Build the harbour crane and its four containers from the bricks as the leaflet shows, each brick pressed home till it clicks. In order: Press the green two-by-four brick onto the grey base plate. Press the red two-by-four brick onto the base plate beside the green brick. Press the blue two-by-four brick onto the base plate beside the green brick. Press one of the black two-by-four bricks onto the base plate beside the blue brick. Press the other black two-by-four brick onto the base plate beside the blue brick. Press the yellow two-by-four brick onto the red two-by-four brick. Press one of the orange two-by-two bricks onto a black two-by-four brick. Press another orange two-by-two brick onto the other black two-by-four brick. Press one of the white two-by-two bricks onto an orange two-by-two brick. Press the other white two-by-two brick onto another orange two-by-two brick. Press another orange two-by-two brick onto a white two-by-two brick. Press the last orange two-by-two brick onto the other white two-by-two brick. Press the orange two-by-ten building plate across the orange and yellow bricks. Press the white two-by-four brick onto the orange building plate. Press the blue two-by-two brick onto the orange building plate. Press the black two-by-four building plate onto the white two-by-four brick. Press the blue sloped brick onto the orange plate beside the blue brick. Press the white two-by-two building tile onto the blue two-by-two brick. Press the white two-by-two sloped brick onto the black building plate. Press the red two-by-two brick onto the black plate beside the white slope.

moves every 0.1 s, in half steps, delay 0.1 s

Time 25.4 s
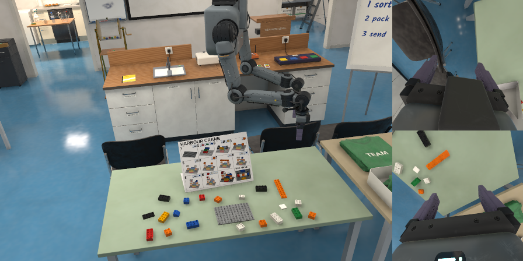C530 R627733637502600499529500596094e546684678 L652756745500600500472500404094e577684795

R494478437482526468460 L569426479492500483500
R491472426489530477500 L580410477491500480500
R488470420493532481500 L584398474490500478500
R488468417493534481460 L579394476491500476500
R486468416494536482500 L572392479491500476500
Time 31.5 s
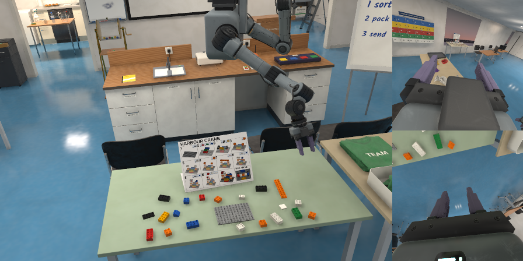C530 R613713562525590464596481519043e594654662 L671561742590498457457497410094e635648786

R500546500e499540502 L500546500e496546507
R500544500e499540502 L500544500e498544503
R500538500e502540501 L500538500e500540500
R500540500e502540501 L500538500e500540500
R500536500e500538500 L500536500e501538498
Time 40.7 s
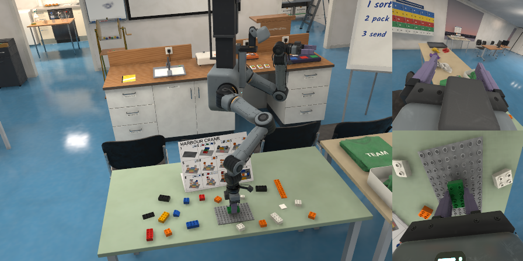C530 R528803571500600500514500401030e574700617 L671645742590498457457497410094e635734785

R502508501499500502500
R504514500
R504514500
R500510500
R497512501
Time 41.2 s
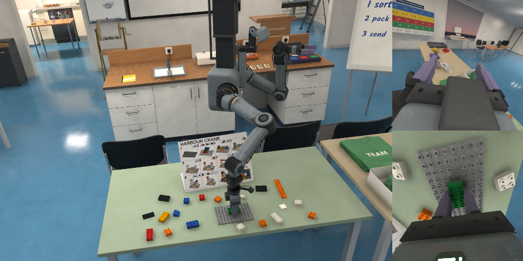C530 R529806571499600500514500401030e575701617 L672645742590498457457497410094e635734785

R498516503
R499524506
R499530509
hold
hold
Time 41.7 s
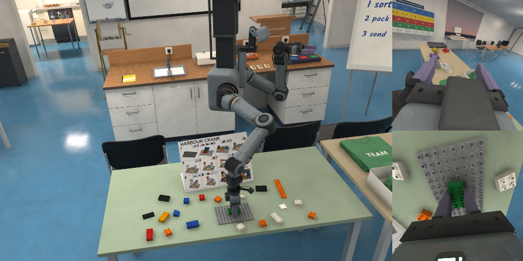C530 R529806571499600500513500401030e575702617 L672645742590498457457497410094e635734786

R499518506
R499508502
R497506501
hold
hold
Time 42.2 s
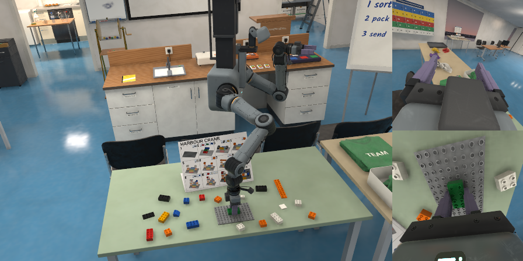C530 R529807571499600500514500401030e575702617 L671646742590498457457497410094e635734785

R497504501
R499508502
R500514504
R500520507
R501526510
R501524510
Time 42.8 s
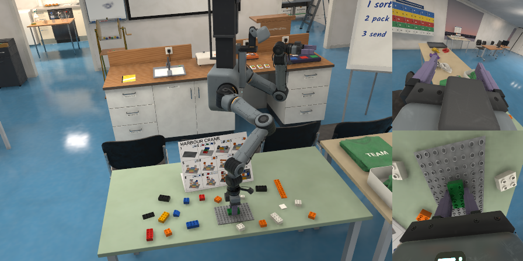C530 R529807571499600500514500401030e575703617 L671645742590498457457497410094e635734785

hold
hold
R501512506500500500510
R501504503500500500507
R499502502
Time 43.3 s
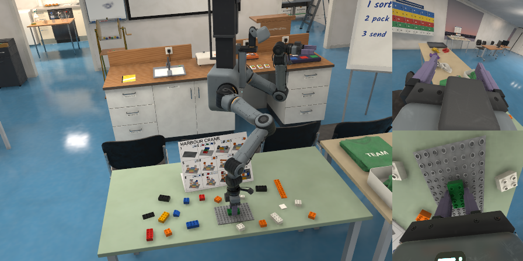C530 R529807571499600500514500401030e575703617 L671646742590498457457497410094e635734785

hold
hold
hold
hold
R501496498
R501474498
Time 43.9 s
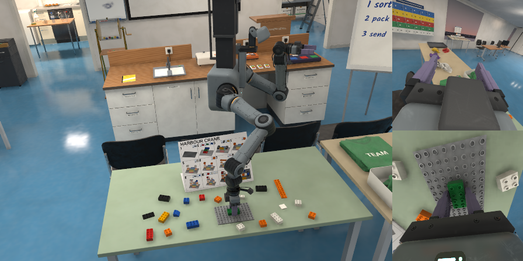C530 R529808571499600500514500401037e574703617 L671645742590498457457497410094e635734785

R496452495501500498538
R474454470501502498500
R449468442
R430484426500502500500
R428498422500504500500
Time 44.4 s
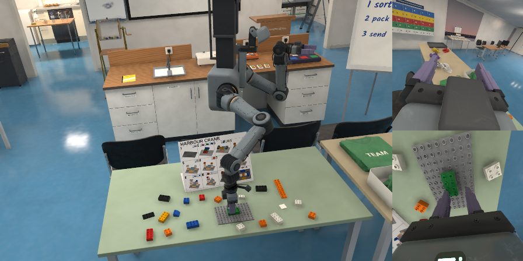C530 R523798565500600500513500401037e569698613 L672645742590498457457497410094e635734785

R440516434
R456524449
R477518472
R494506491
hold
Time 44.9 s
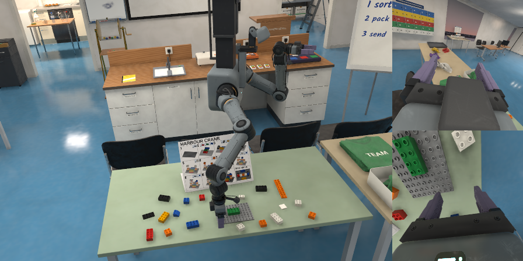C530 R509801549500600501511501401075e546702605 L671645742590498457457497410094e635734785

hold
hold
B495498500
B486494500
B476490500
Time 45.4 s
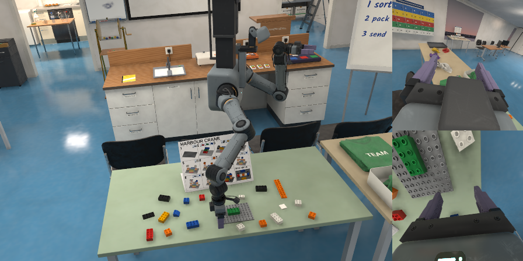C530 R509801549500600500511500401075e545702605 L671645742590498457457497410094e634734785

B467486500
B459482501
R496500500500502500500 B453479501
B447477501
B443476500
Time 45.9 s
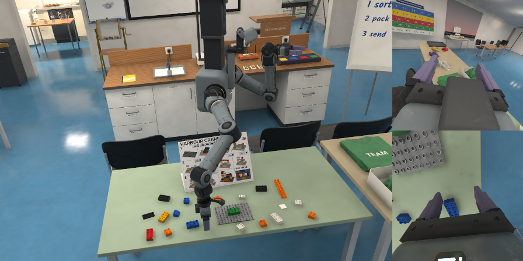C530 R488801546500600500511500401075e525702602 L650645740590498457457497410094e613734783

B441475500
R500500500 B440474501
B440474501
B442475501
B446477500
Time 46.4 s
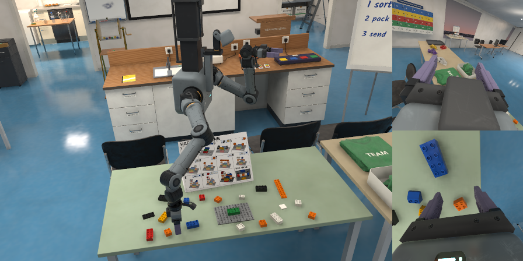C530 R453801542500600500511500401075e489702598 L614645736591498458458497409094e578734779

B452479500
B459482501
B466486501
B474489500
B484493500
